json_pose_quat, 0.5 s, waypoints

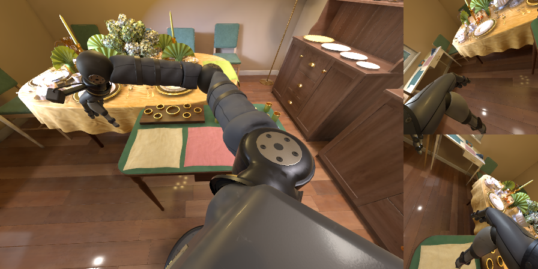R 600 -163 1022, 0 0 -100, 99 17 0, 96, tips 15 -12 123, 21 106 124, 4 106 125, -13 107 122, -28 104 102. L 642 158 1022, 0 0 -100, -97 26 0, 96, tips 15 12 123, 21 -106 124, 4 -106 125, -13 -107 122, -28 -104 102. Base. Head -55 48. Camera 96 -64 1352, 38 -55 -74, -82 -57 0
{"right": {"position": [0.600, -0.163, 1.022], "rotation": [0.000, -0.643, -0.766, 0.001], "gripper": 0.096, "thumb": [0.015, -0.012, 0.123], "index": [0.021, 0.106, 0.124], "middle": [0.004, 0.106, 0.125], "ring": [-0.013, 0.107, 0.122], "little": [-0.028, 0.104, 0.102]}, "left": {"position": [0.642, 0.158, 1.022], "rotation": [0.003, 0.609, -0.793, 0.000], "gripper": 0.096, "thumb": [0.015, 0.012, 0.123], "index": [0.021, -0.106, 0.124], "middle": [0.004, -0.106, 0.125], "ring": [-0.013, -0.107, 0.122], "little": [-0.028, -0.104, 0.102]}, "base": [0.000, 0.000, 0.000], "head": [-0.960, 0.838]}

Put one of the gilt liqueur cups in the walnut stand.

{"right": {"position": [0.599, -0.163, 1.023], "rotation": [-0.001, -0.649, -0.761, 0.000]}, "left": {"rotation": [0.002, 0.609, -0.793, 0.001]}, "base": [0.066, -0.008, -0.246]}
